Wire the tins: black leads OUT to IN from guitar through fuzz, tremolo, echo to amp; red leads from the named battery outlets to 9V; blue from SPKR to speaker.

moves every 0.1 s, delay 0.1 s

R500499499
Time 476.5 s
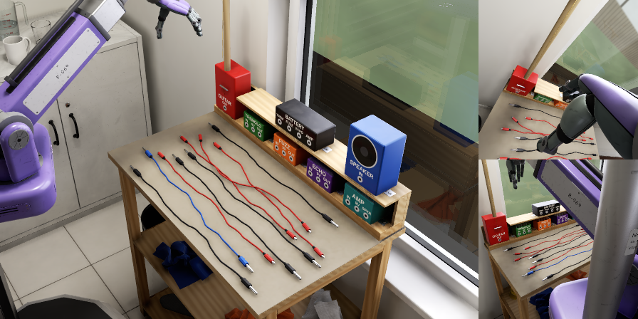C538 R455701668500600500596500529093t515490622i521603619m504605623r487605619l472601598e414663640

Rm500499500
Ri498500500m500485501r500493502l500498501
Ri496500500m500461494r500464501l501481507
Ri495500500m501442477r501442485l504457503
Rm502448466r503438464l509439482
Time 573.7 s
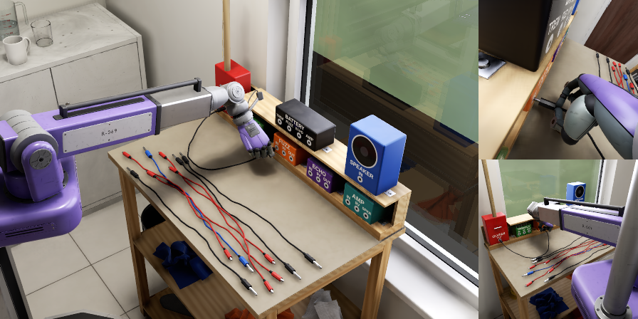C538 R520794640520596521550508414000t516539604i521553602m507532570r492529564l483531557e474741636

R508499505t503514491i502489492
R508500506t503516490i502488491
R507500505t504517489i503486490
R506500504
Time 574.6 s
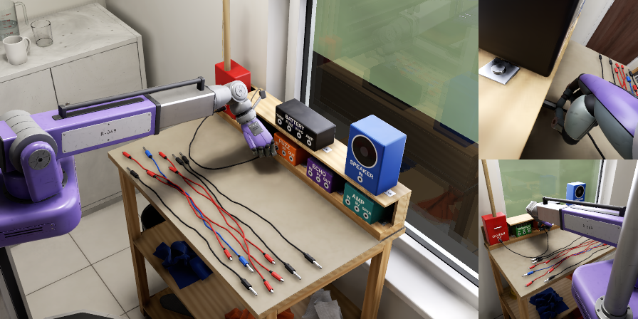C538 R522794642520596521550508414000t515539604i520553602m507532570r492529564l483531557e476741638

R500499499t502493500i499510502m500504515l500501512
R499497498t501492501i498511503
R498496498t502493501i499507502r500501503
R497493497i500502500r500501503
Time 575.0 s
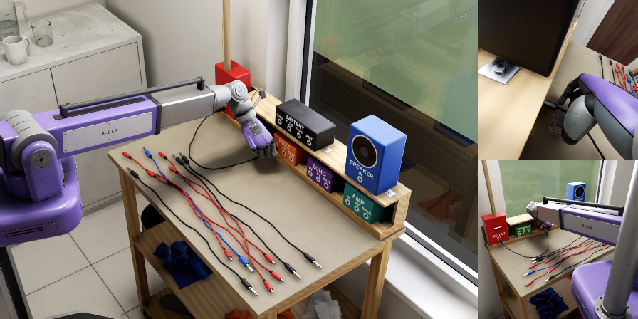C538 R522794642519596521551508414000t516534604i519562604m507535584r491530574l482531567e476740638

R495490496t501498499i500501500m500500501l500501502
R490486492500498500500t500498499i499502500r500501502l500501502
R485484490500494501500
R480487493500489502500
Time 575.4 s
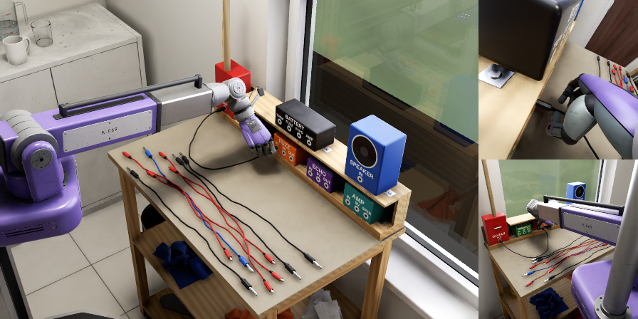C538 R520790640519596521552508415005t518530604i518565605m507536586r491531578l482532570e474737636

R477493500500484502500
R476499506499482502500
R476502508499481503500
R476503510499481503500
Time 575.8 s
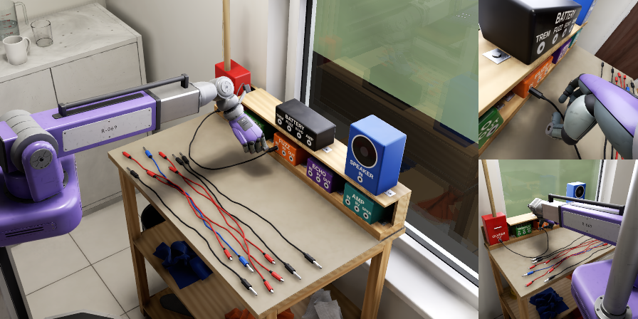C538 R511787640512596523567509427007t518529604i518566605m507536586r491532578l482532570e464734631

R477502511500481503500
R477502512499481503500
R477503512499481503500
R477504512499480503500
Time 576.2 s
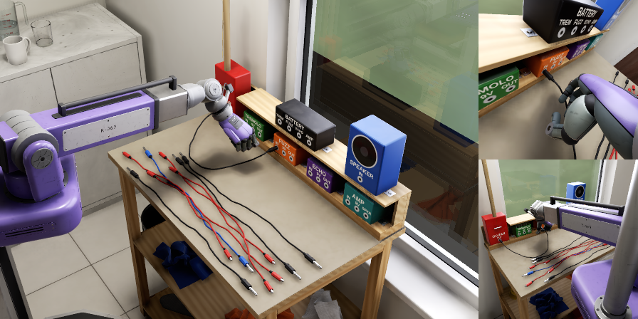C538 R501789645502597523584511447007t518529604i518566605m507536586r491532578l482532570e456734628

R478503512499480502500
R478503513499481502500
R477503514499481502500
R478503513498481502500
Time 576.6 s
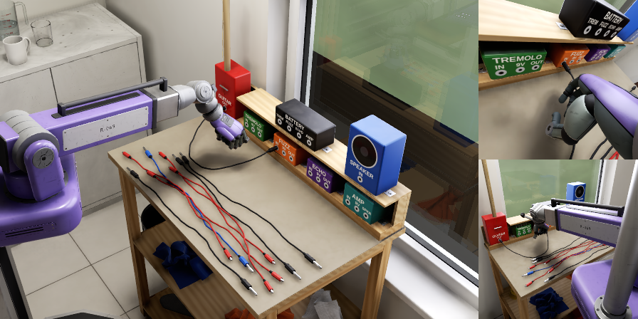C538 R492791650493598520595513472007t518529604i518566605m507536586r491532578l482532570e450735628

R478503513498481502500
R478503513498481502500
R477503514498480502500
R477503514498480502500
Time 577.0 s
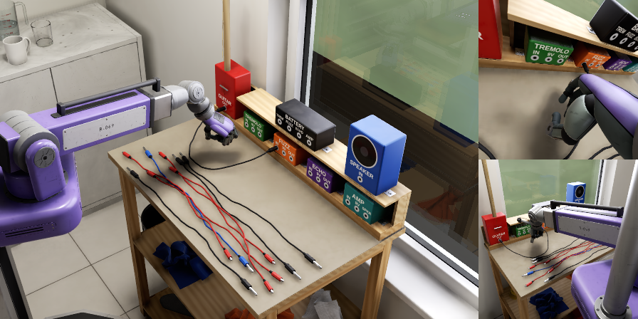C538 R482792656485598514599515498007t518529604i518566605m507536586r491532578l482532570e444736628

R477504514498481502500
R478504514498481501500
R478503514498481501500
R478503513498481501500
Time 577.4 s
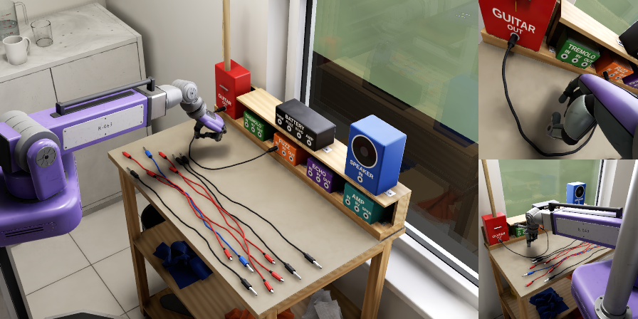C538 R473794662481598505595517525007t518529604i518566605m507536586r491532578l482532570e440736630

R478503513497481501500
R478503514497481500500
R477503514498481500500
R479503512498482500500
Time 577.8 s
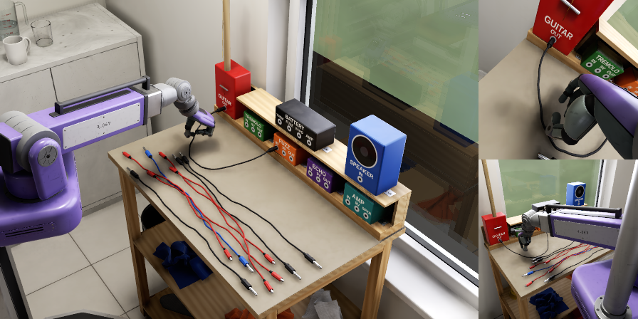C538 R464796668480598496585519549007t518529604i518566605m507536586r491532578l482532570e436737634

R481502511498484500500
R484502510499488501500
R487502507499492501500
R492501503500496500500
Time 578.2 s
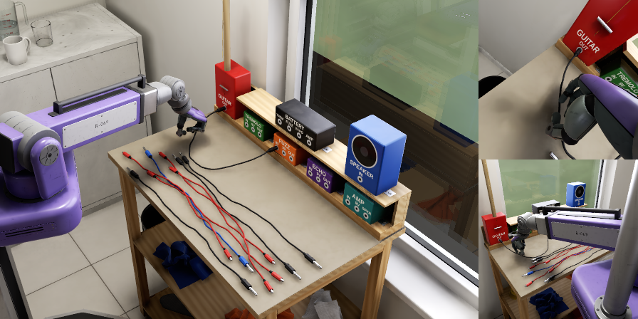C538 R456797672482598489572521566007t518529604i518566605m507536586r491532578l482532570e432738637

hold
hold
hold
hold
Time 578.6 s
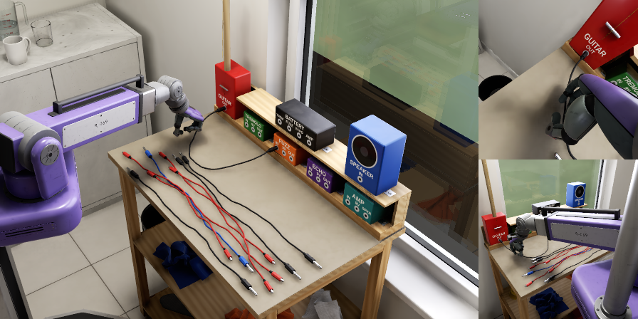C538 R454798673483598488570521568007t518529604i518566605m507536586r491532578l482532570e431738637

hold
R501499500
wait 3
B500499500
B499491500
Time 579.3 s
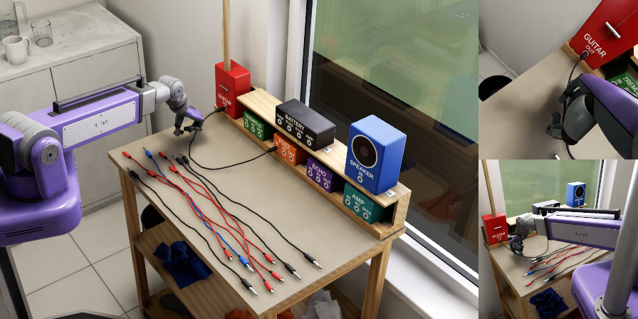C538 R454798674483598488570521568007t518529604i518566605m507536586r491532578l482532570e431738638

B497477500
B495462500
B493451500
B492446500
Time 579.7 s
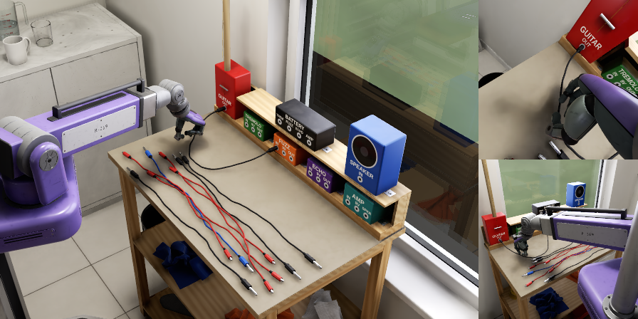C538 R456798665483598488570521568007t518529604i518566605m507536586r491532578l482532570e433738629

B493448500
B494457500
B496471500
B498486500
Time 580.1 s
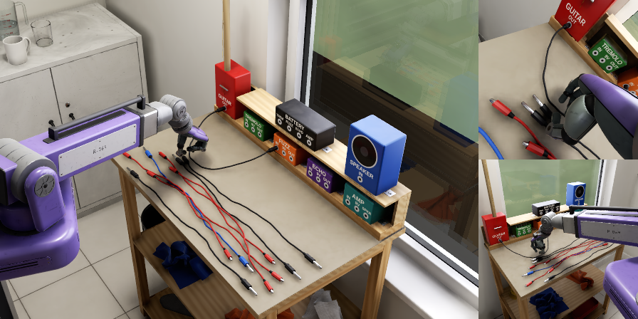C538 R459797643482598488570521568007t518529604i518566605m507536586r491532578l482532570e436738608

hold
hold
hold
hold
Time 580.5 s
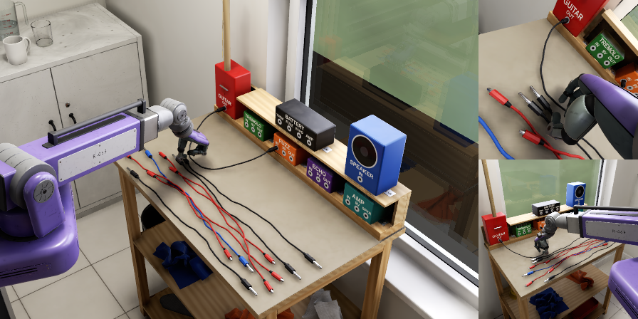C538 R459798640483598488570521568007t518529604i518566605m507536586r491532578l482532570e437738604

R500499499501498500500i500501500
R499500500501496499500
R498502502502494498500
R497502502502492498500
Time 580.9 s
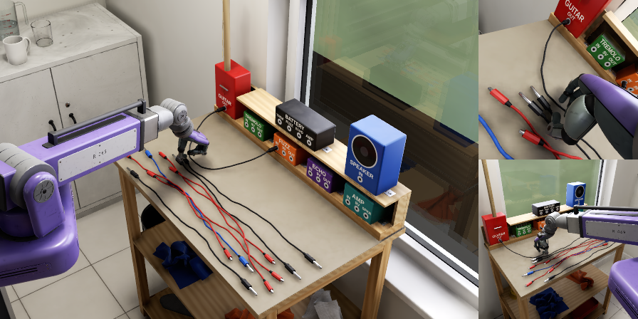C538 R459798640483598488568520570007t518529604i518567605m507536586r491532578l482532570e437739604

R497502502502492498500
R498502502502493498500
R497506502502496499500
R496509502501498500500
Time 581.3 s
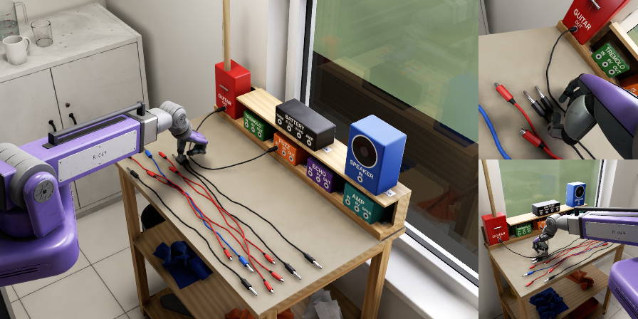C538 R458799642487599489561516577007t518529604i518567605m507536586r491532578l482532570e436740603

R496511502
R497511501
R499510500
R500508500t500501500i500499500
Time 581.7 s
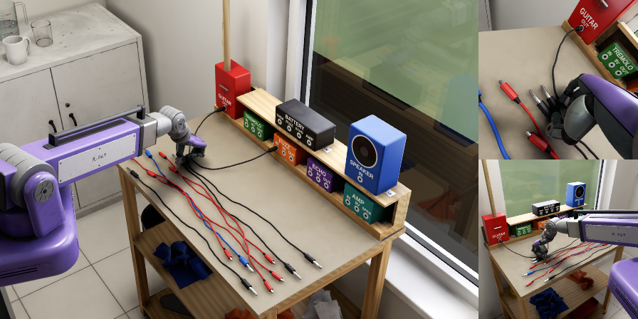C538 R457804643488599490560516579007t518529604i518567605m507536586r491532578l482532570e435744604

R502506501
R504503501t501503500i501497499m500499498r500499497l501500498
R506503502i500497499m500498496r500499496l502499496
R507503502t501504501i500498500m500498496r500499496
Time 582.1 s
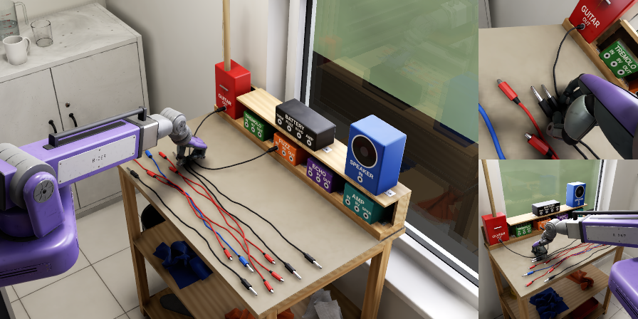C538 R458805643488599490560516579005t517530602i518564604m507536586r491531578l482532570e436745604

Ri500499501m500498496r500499496l502499496
R502501500t500499501i499504503m500501503r500501503l500501502
Rt500499501i499502502m499502505l499501505
Rt500502500i500498501m500502502r500500501l499501503
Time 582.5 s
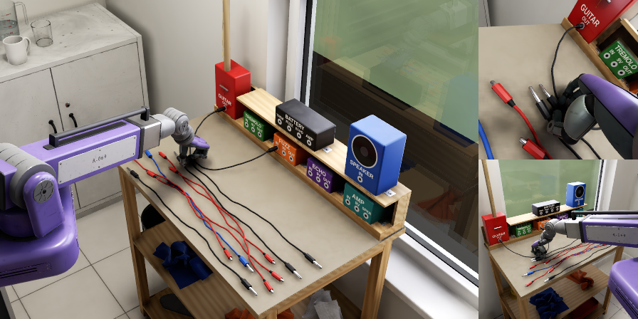C538 R459805644488599490560516579000t518533603i519560602m507534582r492530574l483531565e438746605

Rt500504499i500498500m500499496r500499496l501500497
Ri500498500m500498496l502499496
Rt500503499i500497500m500498496r500499496l502499496
Rt500503499m500499496r500499496l501499496
